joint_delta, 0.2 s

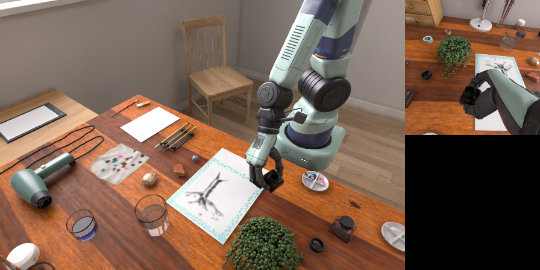R joints 43 7 22 147 88 19 -76, 319 -5 68, -5 46 -88, 93 -30 -21, 41, tips 15 18 124, 24 74 125, 7 74 125, -10 42 56, -22 42 51. Camera 776 118 601, -59 -49 -64, -62 79 -3

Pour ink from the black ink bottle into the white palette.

R423476555498600362586485t502520495i499490498m500490497r500500500l501500500
